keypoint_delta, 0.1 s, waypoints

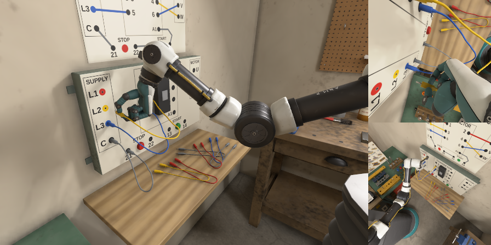R -203 225 562, -83 43 -36, 30 88 38, 1, tips 19 35 107, 19 56 108, 7 45 62, -10 43 56, -22 42 51. Base. Camera 549, -1 41 91, 100 2 0

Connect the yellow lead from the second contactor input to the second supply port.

R484499512500505506498497501t501515491i503484490m500500500r500500500l501499500 B500500500
